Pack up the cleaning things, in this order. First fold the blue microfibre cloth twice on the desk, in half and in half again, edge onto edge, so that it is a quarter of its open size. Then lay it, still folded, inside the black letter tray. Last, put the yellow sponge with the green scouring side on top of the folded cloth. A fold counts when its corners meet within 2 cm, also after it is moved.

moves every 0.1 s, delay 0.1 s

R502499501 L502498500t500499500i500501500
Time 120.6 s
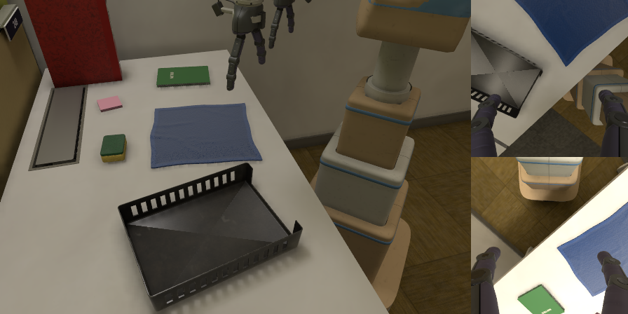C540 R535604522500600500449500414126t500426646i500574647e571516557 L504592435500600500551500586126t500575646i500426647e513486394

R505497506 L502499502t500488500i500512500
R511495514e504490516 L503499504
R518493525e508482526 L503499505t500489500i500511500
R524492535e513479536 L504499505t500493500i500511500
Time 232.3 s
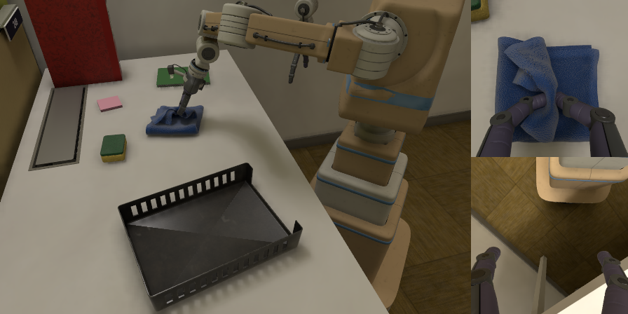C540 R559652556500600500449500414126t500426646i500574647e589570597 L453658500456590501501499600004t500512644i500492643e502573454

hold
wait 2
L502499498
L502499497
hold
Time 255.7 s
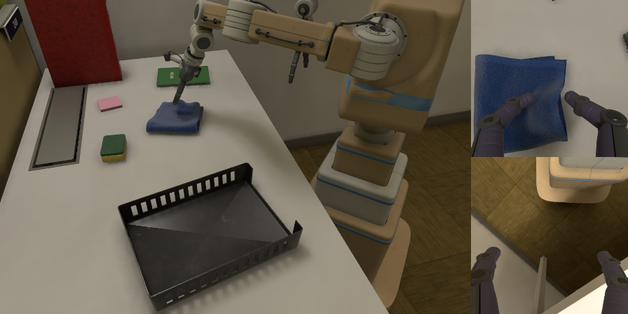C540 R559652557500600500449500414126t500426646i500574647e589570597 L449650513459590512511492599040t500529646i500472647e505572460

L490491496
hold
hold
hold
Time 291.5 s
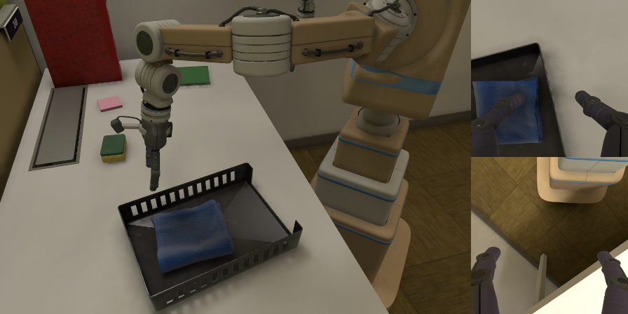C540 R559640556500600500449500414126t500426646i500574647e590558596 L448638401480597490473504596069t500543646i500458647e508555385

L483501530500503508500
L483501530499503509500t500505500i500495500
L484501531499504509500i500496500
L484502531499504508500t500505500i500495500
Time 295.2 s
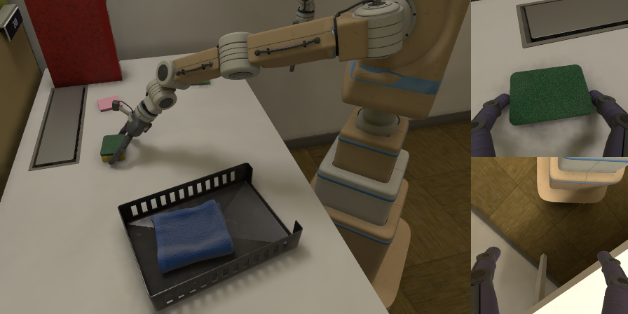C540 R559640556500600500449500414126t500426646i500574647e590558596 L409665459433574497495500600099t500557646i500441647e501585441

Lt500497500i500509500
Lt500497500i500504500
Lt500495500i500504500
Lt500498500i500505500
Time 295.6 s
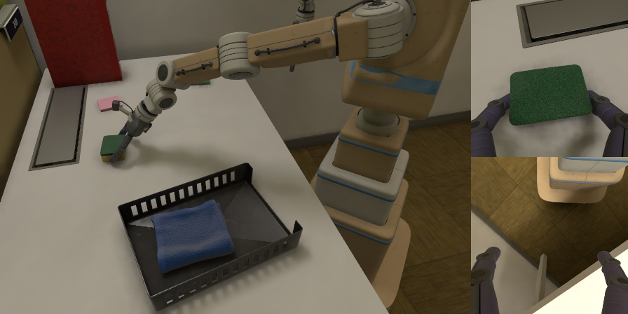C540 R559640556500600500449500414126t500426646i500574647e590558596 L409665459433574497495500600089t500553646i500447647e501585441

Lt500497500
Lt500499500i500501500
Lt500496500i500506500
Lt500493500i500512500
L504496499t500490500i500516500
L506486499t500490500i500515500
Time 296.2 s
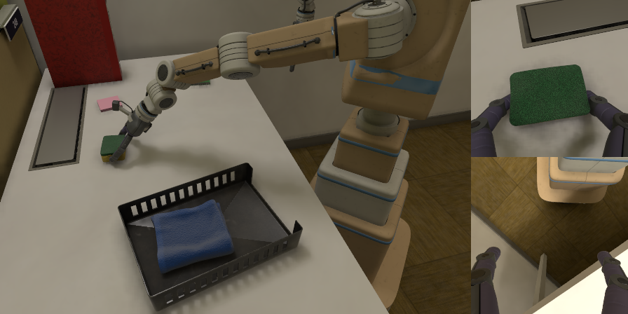C540 R559640556500600500449500414126t500426646i500574647e590558596 L409664459433574497495500600082t500550646i500452647e501585441

L510474497t500490500i500514499e488474475
L516461494t500493500i500510499e489463462
L521454489t500495500i500507499
L527458479500498500500i500505500
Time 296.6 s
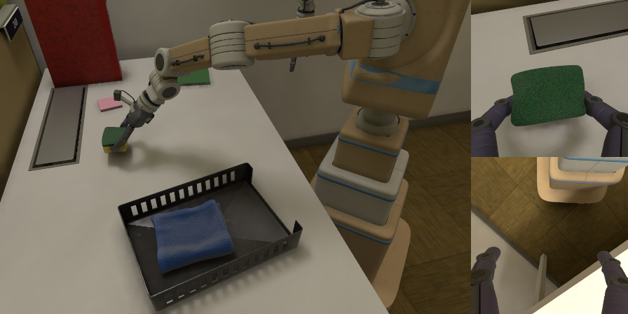C540 R559640556500600500449500414126t500426646i500574647e590558596 L413653458433574497495500600071t500545646i500457646e497575430

L532468470500497499500
L535480462500496499500t500496500i500504500
L536490457499496499500t500497500i500503500
L536496455499495499500
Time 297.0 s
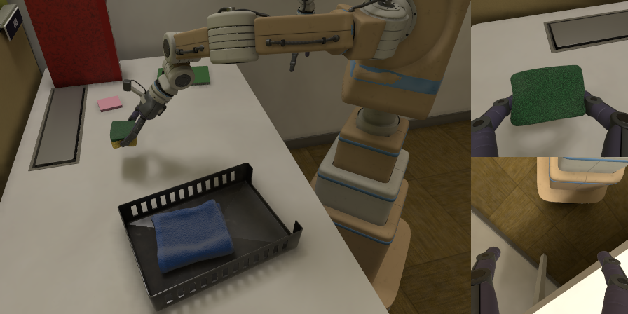C540 R559640556500600500449500414126t500426646i500574647e590558596 L426642445433574495491499600073t500546646i500456647e498563409

L536497455500495500500i500503500
L536497455500495500500t500498500
L536497455499496499500
L536497455499496499500
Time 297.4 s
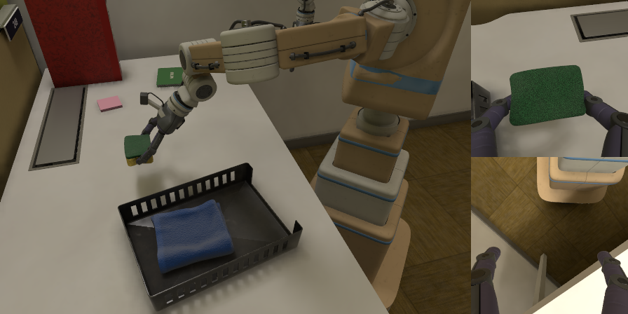C540 R559640556500600500449500414126t500426646i500574647e590558596 L440641426433574491485499599076t500546646i500453647e505562390

L536497455500496499500
L536497455500495500500i500504500
L536497455499495500500
L535497456499496500500
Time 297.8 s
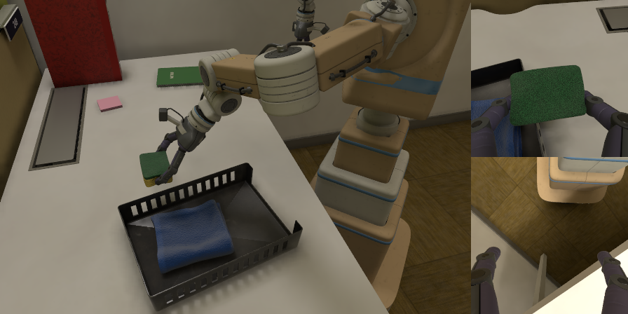C540 R559640556500600500449500414126t500426646i500574647e590558596 L454641407434574487479499598077t500547646i500453647e518564372

L535499457500496500500
L535505458500496500500e556517471
L533512461500496500500e555516478
L527515469500496500500e545514486
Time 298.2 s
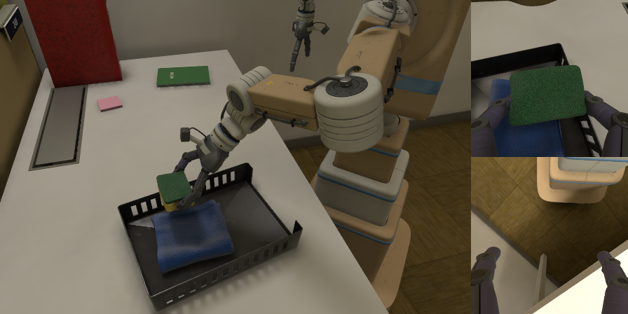C540 R559640556500600500449500414126t500426646i500574647e590558596 L467642389435574483474500597077t500547646i500452647e539570358

L521514476499497500500e533509493
L511507488
L505502496
hold
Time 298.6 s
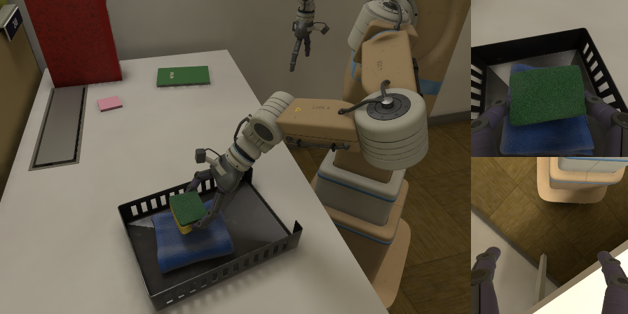C540 R559640556500600500449500414126t500426646i500574647e590558596 L474647381436574480471500596078t500547646i500452647e554574353

hold
hold
L501498500
L501502500
L501508500e493494501
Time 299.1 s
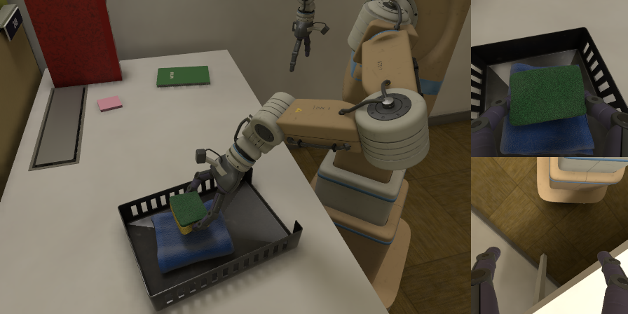C540 R559640556500600500449500414126t500426646i500574647e590558596 L474647381436574480471500596078t500547646i500452647e554574353

L501514500e488490501
L501516501e485490502
L501516501e484492503
L502515500e483492504
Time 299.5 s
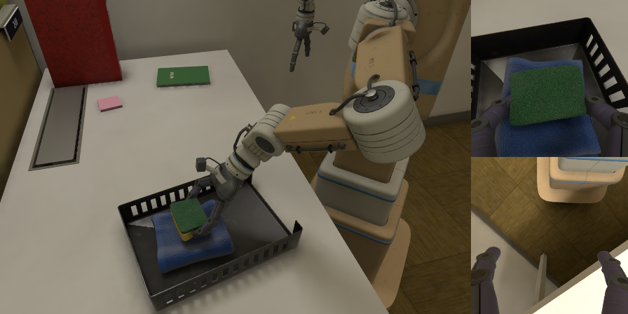C540 R559640556500600500449500414126t500426646i500574647e590558596 L474654381436574480471500596078t500547646i500452647e551571354

L502511500e486494503
hold
L501500501
hold
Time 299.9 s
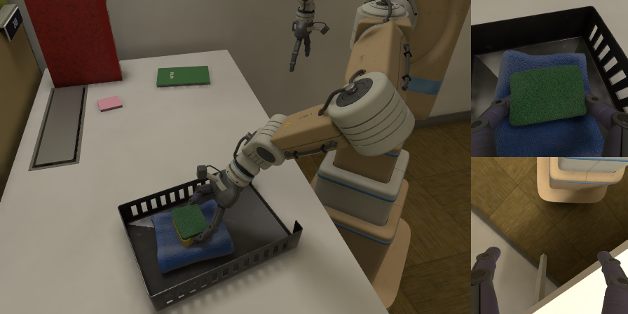C540 R559640556500600500449500414126t500426646i500574647e590558596 L474658381436574480471500596078t500547646i500452647e546569355

hold
Lt500498500i500504500
Lt500504501i500498501
Lt500512500i500490500
Lt500514500i500487500
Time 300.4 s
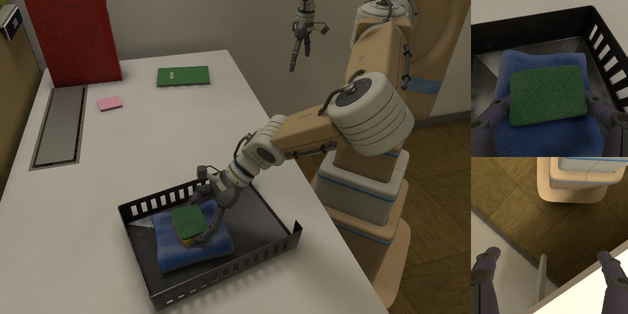C540 R559640556500600500449500414126t500426646i500574647e590558596 L474658381436574480471500596084t500550646i500450647e546569355

Lt500512499i500489499
Lt500506499
Lt500502500i500498500
Lt500499500
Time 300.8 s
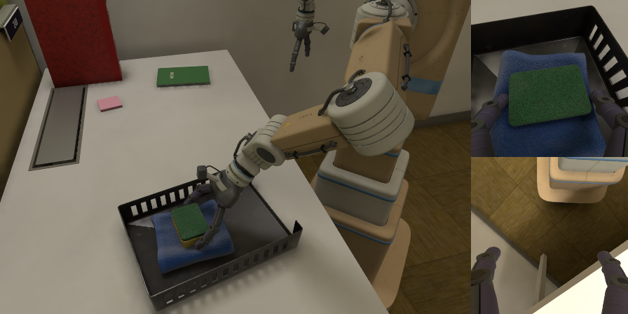C540 R559640556500600500449500414126t500426646i500574647e590558596 L474658381436574480471500596109t500563646i500438646e546569355

hold
hold
L502495501
L504486501e505496499
L506477503t500501500i500499500e509494497
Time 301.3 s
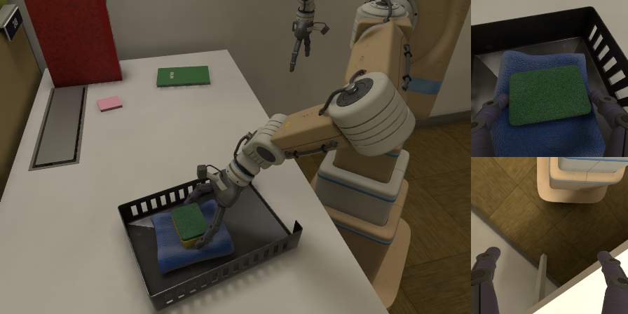C540 R559640556500600500449500414126t500426646i500574647e590558596 L474657381436574480471500596108t500562646i500438647e546569355

L507472505e509494496
L506469509501501499500t500502500i500498500
L502468515501503496500
L498469524501506493500t500503500i500497500
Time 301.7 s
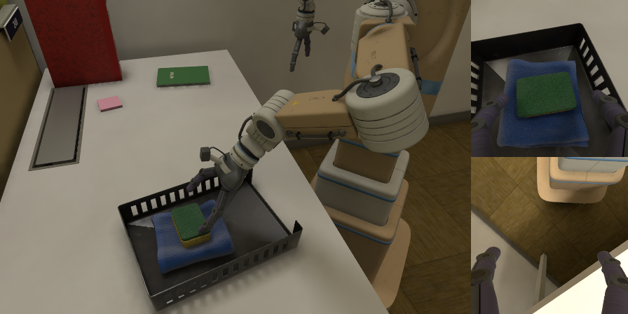C540 R559640556500600500449500414126t500426646i500574647e590558596 L476646384436575482472499596110t500564646i500436647e550567353

L494471532501507491500i500498500
L492473537502508489500t500503500i500497500
L491473539502508489500
L493477533501507491500i500499500
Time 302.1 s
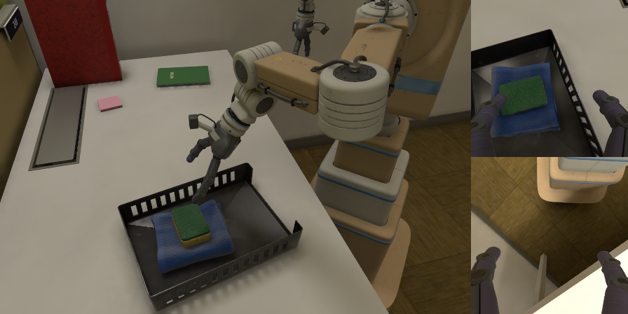C540 R559640556500600500449500414126t500426646i500574647e590558596 L474635397445583491483500599117t500567646i500433647e539565357

L496486520
L499494507500501498500
hold
Le500496500
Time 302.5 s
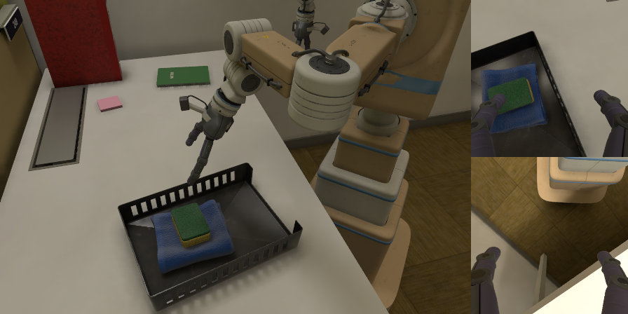C540 R559640556500600500449500414126t500426646i500574647e590558596 L472630404450586493488500599119t500568646i500433647e530564362

Le500496500
Le500496500
hold
hold
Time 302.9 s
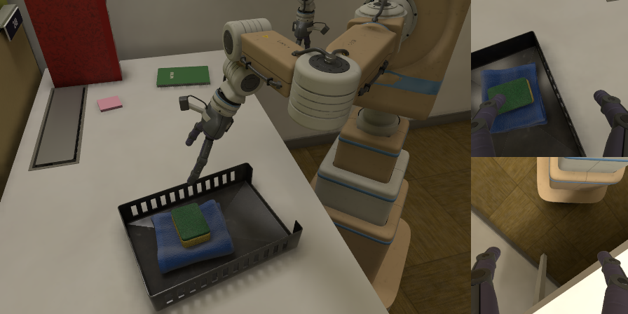C540 R559640556500600500449500414126t500426646i500574647e590558596 L472630404450586494488500599119t500568646i500433647e530564363

hold
Le500497500
Le500495500
Le500496500
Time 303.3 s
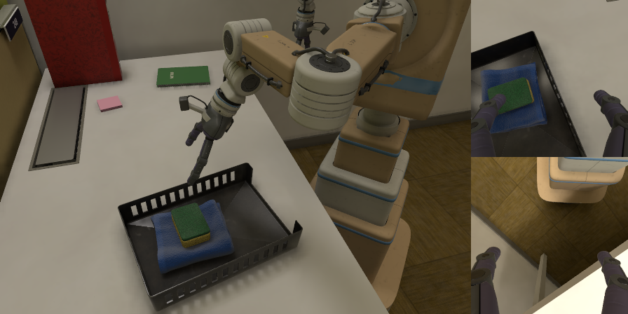C540 R559640556500600500449500414126t500426646i500574647e590558596 L472631404450586493488500599119t500568646i500433647e530564362

Le500496500
Le500496500
Le500496500
Le500496500
L501497502500501499500t500501500i500499500
L499493509501503498500e491499506
L498489515501503497500
Re499502500 L499492512501502497500e492434515
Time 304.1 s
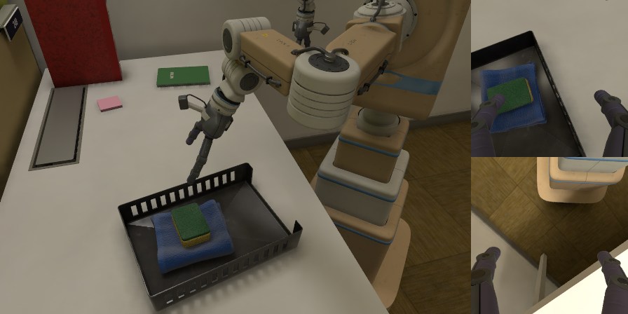C540 R559640556500600500449500414126t500426646i500574647e590558596 L472630405451587495490500599120t500569646i500432647e529563363

Le500503500
Le501448508
Le500446508
Le499444509
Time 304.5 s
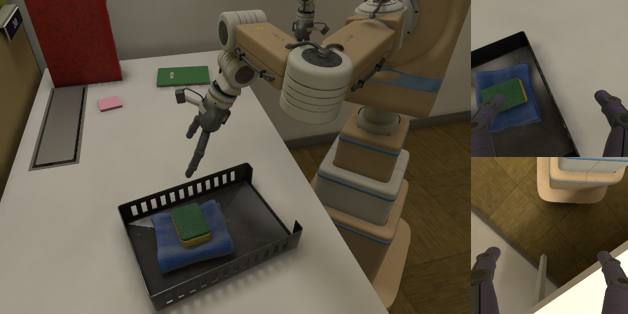C540 R559640556500600500449500414126t500426646i500574647e590559596 L472628408453588497492499600121t500569646i500431647e527563364

Le499444509
Le499444509
L501498500500500500500
hold
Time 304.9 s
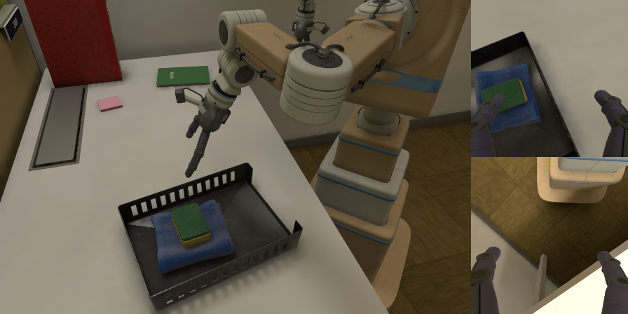C540 R559640556500600500449500414126t500426646i500574647e590559596 L472628408453588497492499600121t500569646i500431647e527563364

hold
hold
hold
hold
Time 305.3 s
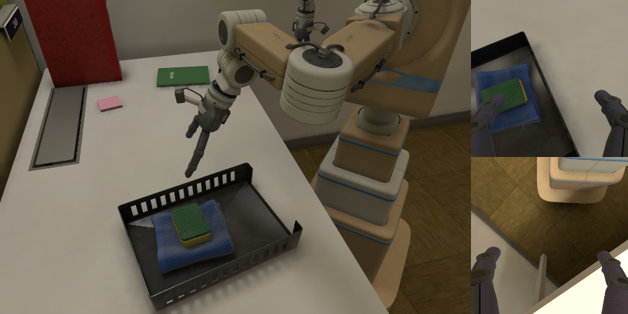C540 R559640556500600500449500414126t500426646i500574647e590559596 L471628408453588497492499600121t500569646i500431647e527563364

done
